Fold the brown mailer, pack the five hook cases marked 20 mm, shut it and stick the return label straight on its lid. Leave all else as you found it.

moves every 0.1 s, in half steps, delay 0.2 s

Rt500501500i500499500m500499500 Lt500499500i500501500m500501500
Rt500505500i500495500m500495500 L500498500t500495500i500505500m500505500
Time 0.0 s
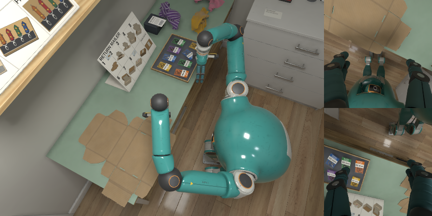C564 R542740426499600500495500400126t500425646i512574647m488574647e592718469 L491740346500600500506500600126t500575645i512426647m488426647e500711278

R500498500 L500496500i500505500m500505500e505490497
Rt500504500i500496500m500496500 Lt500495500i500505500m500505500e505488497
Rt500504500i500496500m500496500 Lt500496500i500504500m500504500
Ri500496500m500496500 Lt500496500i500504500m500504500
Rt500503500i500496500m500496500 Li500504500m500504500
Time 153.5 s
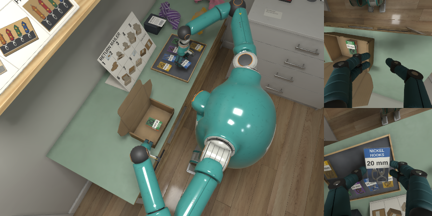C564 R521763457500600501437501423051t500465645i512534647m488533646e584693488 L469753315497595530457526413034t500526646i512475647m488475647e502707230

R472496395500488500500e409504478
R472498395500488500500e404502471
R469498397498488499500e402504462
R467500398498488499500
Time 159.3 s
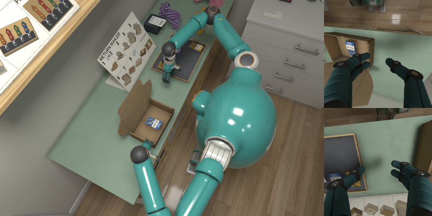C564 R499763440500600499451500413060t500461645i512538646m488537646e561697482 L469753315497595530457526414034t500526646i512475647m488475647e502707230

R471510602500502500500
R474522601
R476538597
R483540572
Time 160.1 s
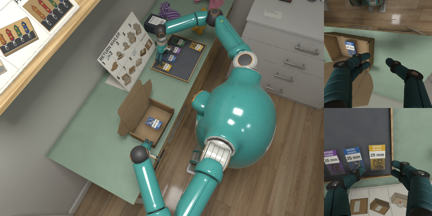C564 R491771475501600499450500414060t500461645i512538646m488537646e563703484 L469753316497595530457526413034t500526646i512475647m488475647e502707230

hold
R501540502e500510500
R505576503e498526501
R508578502500502500500e498532501
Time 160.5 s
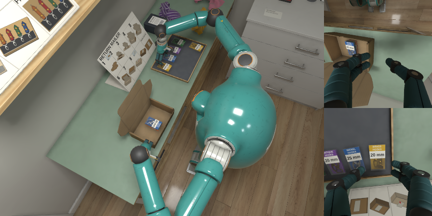C564 R491771475500600500450500414060t500461645i512538646m488537646e563703484 L469753316497595530457526413034t500526646i512475647m488475647e502707230

R504558501
R500536500
R501528498
hold
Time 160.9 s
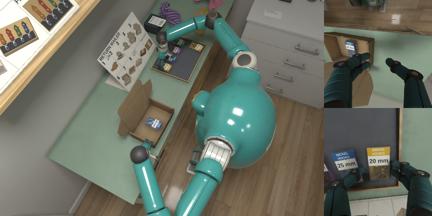C564 R492787476500600500449500414060t500461645i512538646m488537646e562710484 L469753316497595530457526413034t500526646i512475647m488475647e502707230

R500508500t500504500i500496500m500496500
Rt500505500i500495500
hold
Rm500495500
R501506502t500505500i500495501m500495501
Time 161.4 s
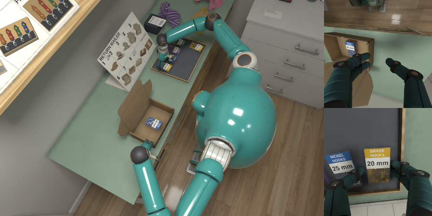C564 R492789476500600500449500414058t500461645i512536646m488536646e562710484 L469753315497595530457526414034t500526646i512475647m488475647e502707230

R501496502t500505500
R501486502i500497500m500497500
R500476500t500512497i500490498m500490498
R499470498t500520495i500485496m500485496
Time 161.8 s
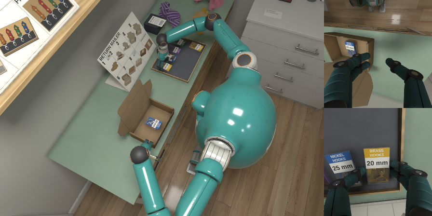C564 R492788476500600500449500414053t500464646i512534647m488534647e562710484 L469754315497595530457526413034t500526646i512475647m488475647e501707230

R500482500t500518495i500487497m500487497
Rt500518496i500486497m500486497
Rt500517497i500487498m500487498
Rt500516497i500488498m500488498
